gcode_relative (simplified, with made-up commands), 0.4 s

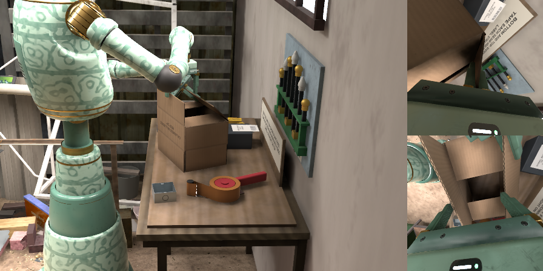R 391 -131 1096, 0 1 -100, 100 7 1, 110. L 490 -50 1035, 56 -67 -49, 69 6 72, 3. Base. Camera -274 -1901 1693, 37 85 -38, 92 -39 2

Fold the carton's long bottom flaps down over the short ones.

T1 G91 G1 X32.7 Y3.1 Z-8.7 A0.0 B4.1 C0.3 S110.0
T2 G91 G1 X0.0 Y0.3 Z0.1 A0.0 B0.0 C0.0 S0.0
